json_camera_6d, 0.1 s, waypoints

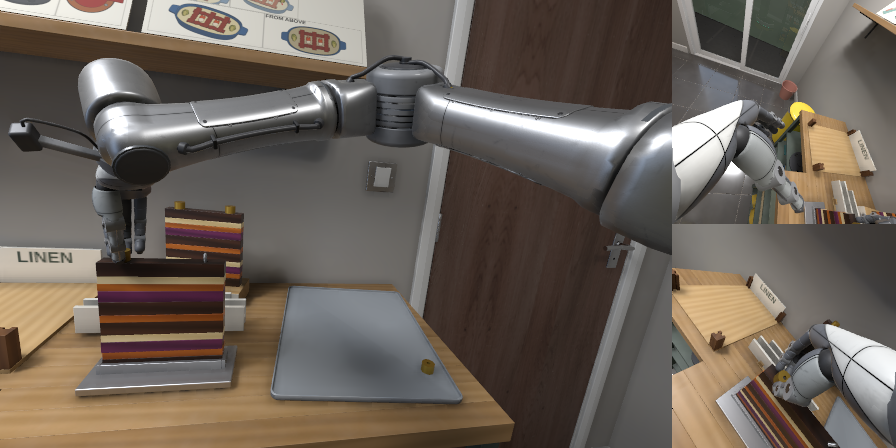R -328 40 482, -9 97 22, -53 -23 81, 17, tips 16 35 134, 24 69 136, 7 68 135, -11 63 131. L -370 -52 155, -18 39 90, 89 -33 31, 104, tips 9 10 133, 25 -112 135, 7 -113 135, -11 -113 131. Base. Camera 386, 9 -97 -21
{"right": {"position": [-0.328, 0.040, 0.482], "rotation": [-0.841, 0.043, -0.540, -0.534, -0.231, 0.813], "gripper": 0.017, "thumb": [0.016, 0.035, 0.134], "index": [0.024, 0.069, 0.136], "middle": [0.007, 0.068, 0.135], "ring": [-0.011, 0.063, 0.131]}, "left": {"position": [-0.370, -0.052, 0.155], "rotation": [-0.421, -0.860, 0.289, 0.890, -0.330, 0.314], "gripper": 0.104, "thumb": [0.009, 0.010, 0.133], "index": [0.025, -0.112, 0.135], "middle": [0.007, -0.113, 0.135], "ring": [-0.011, -0.113, 0.131]}, "base": [0.000, 0.000, 0.000]}

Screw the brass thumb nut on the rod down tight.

{"right": {"position": [-0.329, 0.041, 0.482], "rotation": [-0.994, -0.072, -0.082, -0.064, -0.219, 0.974], "gripper": 0.001, "thumb": [0.019, 0.067, 0.121], "index": [0.022, 0.047, 0.127], "middle": [0.006, 0.057, 0.130], "ring": [-0.011, 0.063, 0.131]}, "left": {"position": [-0.370, -0.053, 0.155], "rotation": [-0.419, -0.861, 0.288, 0.891, -0.329, 0.315], "gripper": 0.104, "thumb": [0.009, 0.010, 0.133], "index": [0.025, -0.112, 0.135], "middle": [0.007, -0.113, 0.135], "ring": [-0.011, -0.113, 0.131]}, "base": [0.000, 0.000, 0.000]}
